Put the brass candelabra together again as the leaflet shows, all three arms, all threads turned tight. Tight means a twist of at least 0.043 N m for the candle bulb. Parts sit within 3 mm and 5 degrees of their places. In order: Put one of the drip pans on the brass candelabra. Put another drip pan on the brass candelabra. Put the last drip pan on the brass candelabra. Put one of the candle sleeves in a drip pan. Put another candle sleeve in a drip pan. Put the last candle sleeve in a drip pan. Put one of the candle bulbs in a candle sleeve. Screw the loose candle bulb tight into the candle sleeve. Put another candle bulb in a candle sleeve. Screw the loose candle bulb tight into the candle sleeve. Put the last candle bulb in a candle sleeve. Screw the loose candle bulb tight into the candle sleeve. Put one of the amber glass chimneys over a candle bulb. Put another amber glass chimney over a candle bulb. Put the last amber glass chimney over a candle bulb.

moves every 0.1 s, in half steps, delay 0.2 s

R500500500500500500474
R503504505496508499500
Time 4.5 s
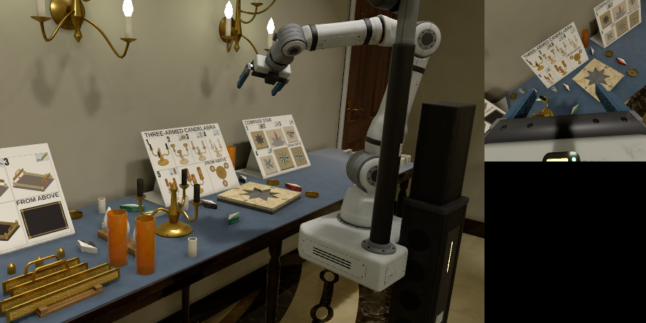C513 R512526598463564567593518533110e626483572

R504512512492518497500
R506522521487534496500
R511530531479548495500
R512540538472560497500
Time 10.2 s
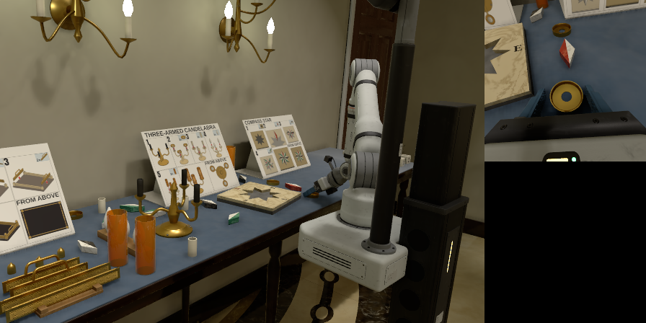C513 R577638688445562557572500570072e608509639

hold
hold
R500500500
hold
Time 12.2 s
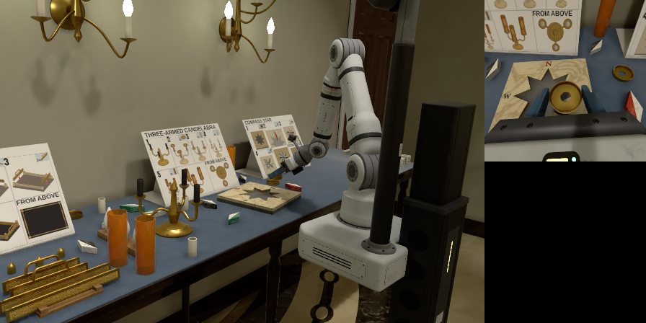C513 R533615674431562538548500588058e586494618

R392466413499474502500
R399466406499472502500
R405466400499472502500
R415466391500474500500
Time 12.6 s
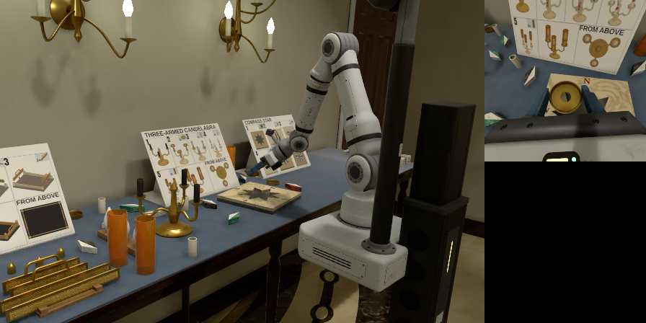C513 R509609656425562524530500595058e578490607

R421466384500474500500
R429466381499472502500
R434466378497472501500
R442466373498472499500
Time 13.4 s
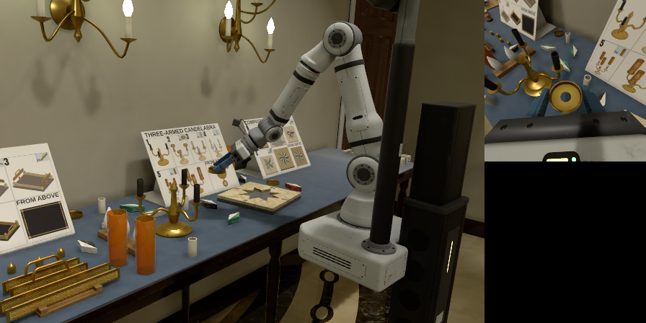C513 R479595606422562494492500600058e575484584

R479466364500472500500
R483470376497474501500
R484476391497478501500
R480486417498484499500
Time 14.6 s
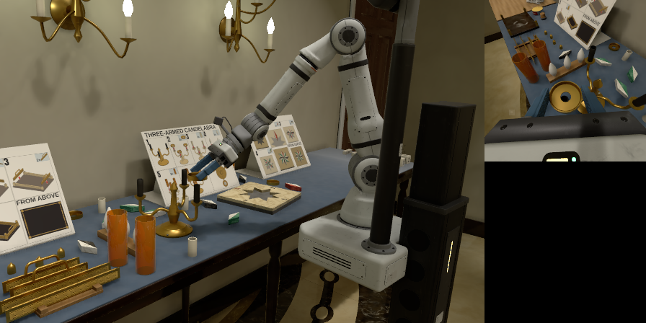C513 R469589561427562471463500593058e574483571

R501504498
R499508496
R499510496
R501510496
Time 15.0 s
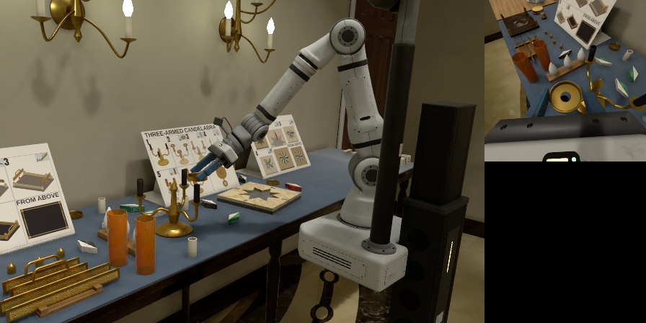C513 R469589561427562471463500593058e574483571

R501508498
R499508497
R499508497
R501510498
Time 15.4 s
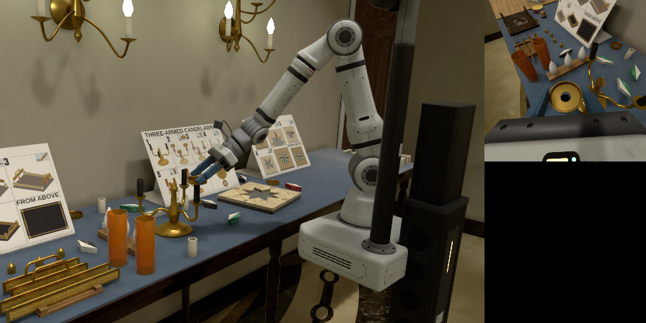C513 R469591560427562471463500593058e572484571

R501508498
R500506500
R502506501
R502506501
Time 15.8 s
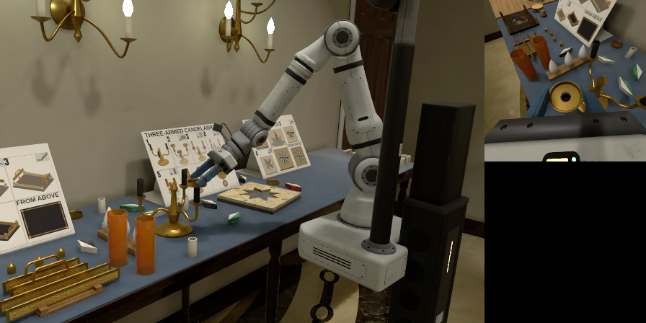C513 R469593559427562471463500593058e570484571

R500504500
hold
hold
hold
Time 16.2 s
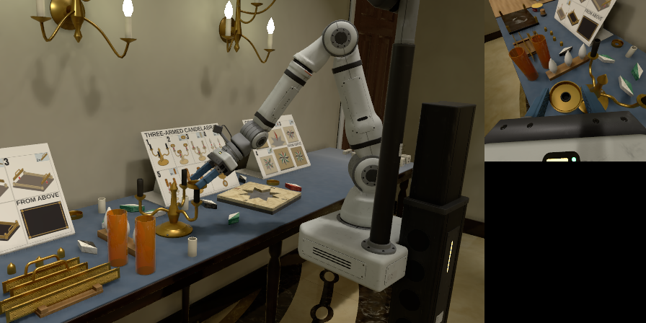C513 R469595560427562471463500593058e569484571

R500516500
R500532500
R500544500
R502544501
R502540501
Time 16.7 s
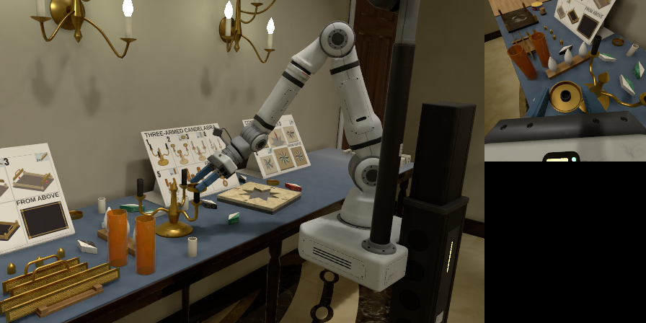C513 R469597559427562471463500593058e566486572

R500532500500500500519
R500518500
hold
hold
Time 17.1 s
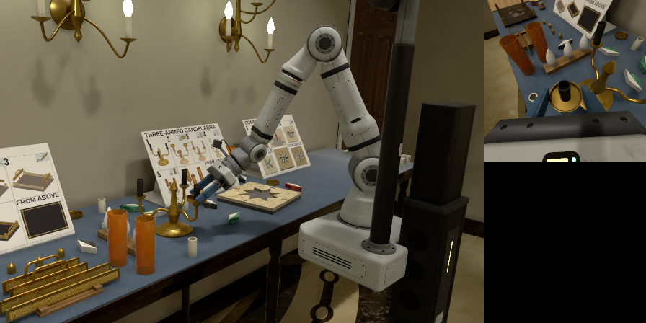C513 R469606560427562471463500593058e558489573

hold
hold
hold
hold
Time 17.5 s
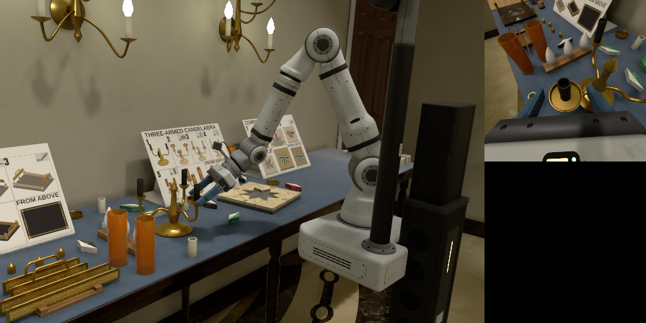C513 R469607560427562471463500593077e557489573

R511484504
R521466511500500500506
R531446521500502500500
R529440527
R515442537500504500500
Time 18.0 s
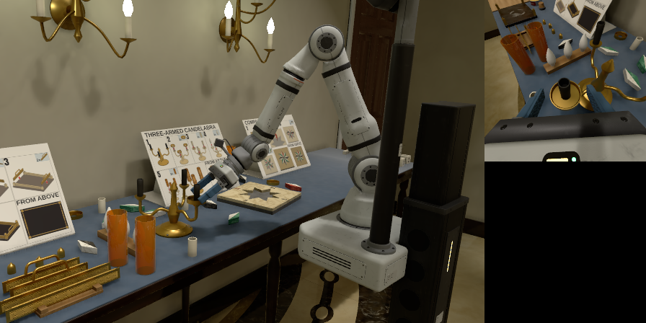C513 R471604561427562471463500593077e562487573

R500454544501508498500
R492472548501508498500
R496488549500508500500
R502504564500514500500
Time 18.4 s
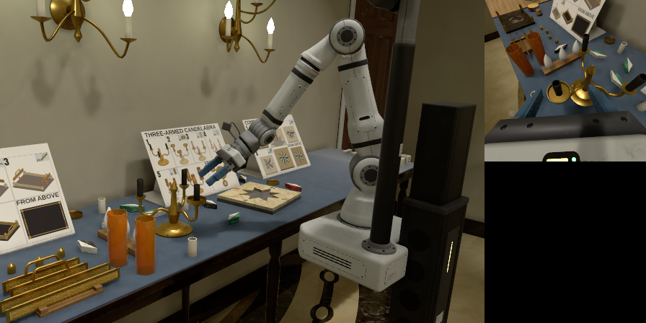C513 R475592568426562474466500594083e575483573

R504514582501518498500
R509522604501522498500
R518526622501526498500
R527528632501530498500
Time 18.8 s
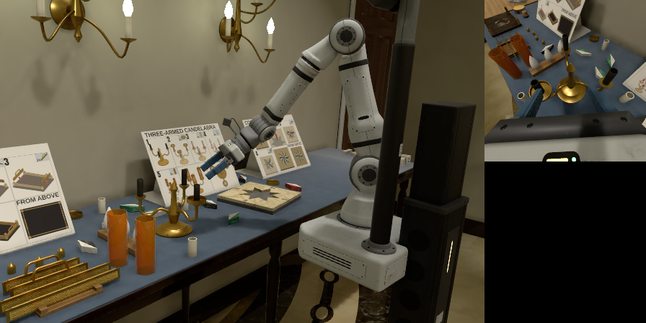C513 R475592581425563480475500597083e575483576

R533528634503532499500
R542528632503532499500
R549528631501530498500
R558530627501530498500
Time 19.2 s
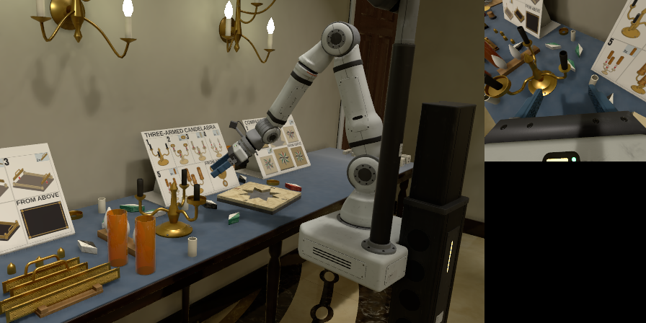C513 R480598608423563496495500600083e573485584

R563530625501530498500
R571528621501532498500
R577528617501532498500
R582528612501532498500
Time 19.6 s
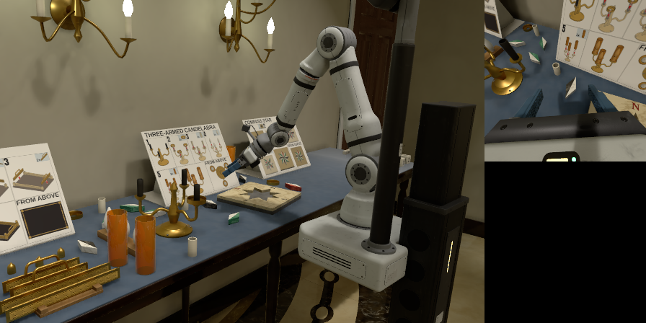C513 R491604635424564512516500599083e572487595

R585528611501530498500
R585528611501530498500
R585530611501530498500
R580530614499528497500
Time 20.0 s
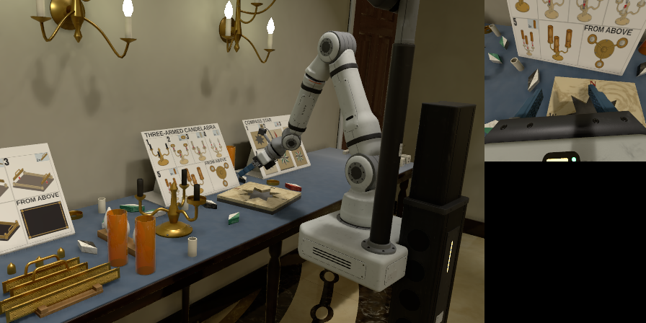C513 R508610659429565528538500593083e575490606

R574528618499526497500
R566528622501526498500
R559528624501524498500
R556528622501520498500
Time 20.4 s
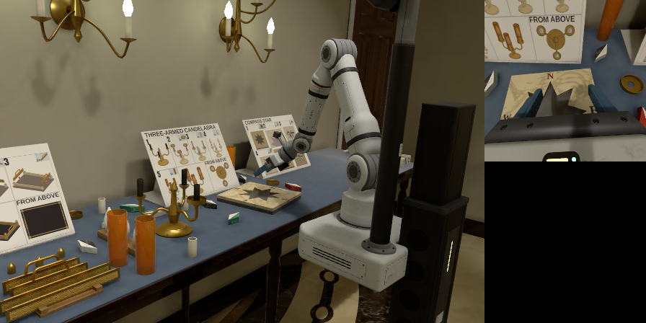C513 R525616683437566541555501583083e580495618

R552528619501518498500
R546526602501516498500
R536522582500512500500
R525516557500508500500
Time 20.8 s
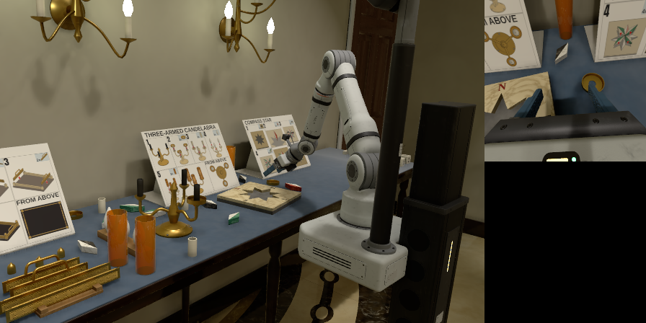C513 R537623708444567550567500574083e583504632

R519510538501506498500
R509504518
R503500505
hold
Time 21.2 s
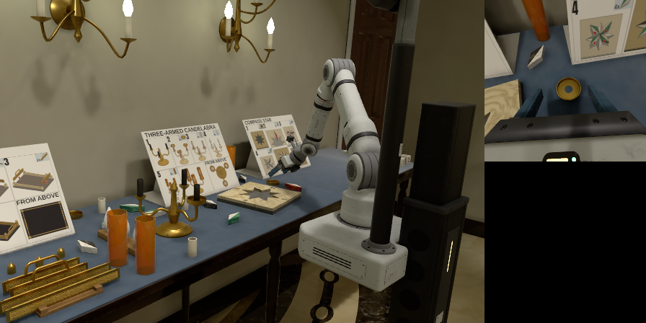C513 R543626722448567553571500570083e586510639

hold
hold
R493514508
R487530514
R481542519
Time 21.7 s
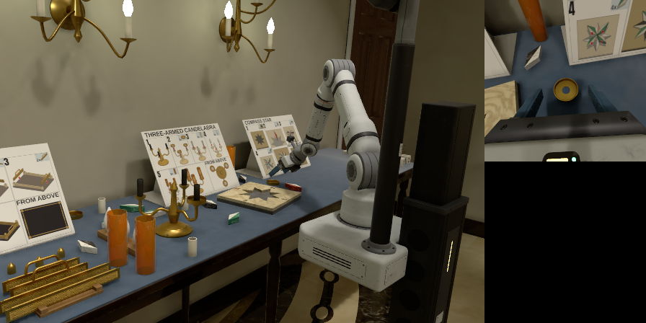C513 R544627722449567553572500570083e586510639

R481542519500500500489
R482536517
R487528513
R494514506
